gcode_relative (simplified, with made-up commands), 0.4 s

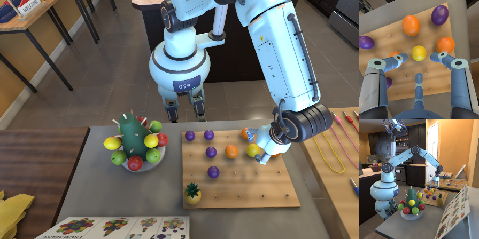R 500 140 866, -27 6 -96, 85 49 -21, 55, tips 0 -36 146, 31 18 146, -31 18 146. Base. Camera 721 -166 1426, -60 10 -80, 25 97 -7

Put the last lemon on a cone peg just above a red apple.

G91 G1 X-10.7 Y0.9 Z-40.9
